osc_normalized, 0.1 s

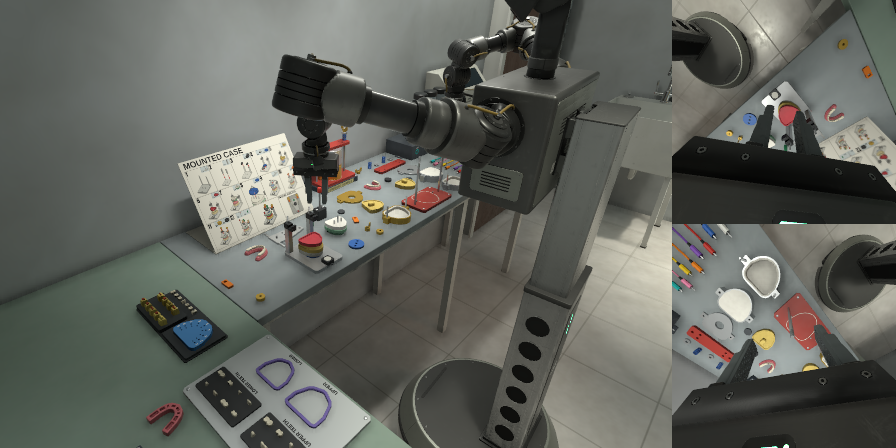R 434 -370 250, 0 0 -100, -84 54 0, 81. L 433 367 252, 0 0 -100, 84 54 0, 28. Base. Camera -263 1106 755, 56 -66 -50, -76 -65 0

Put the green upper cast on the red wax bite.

[0.000, 0.000, 0.000, 0.000, 0.000, 0.000, -0.47, 0.000, 0.000, 0.000, 0.000, 0.000, 0.000, 0.48, 0.000, 0.000, -0.065]
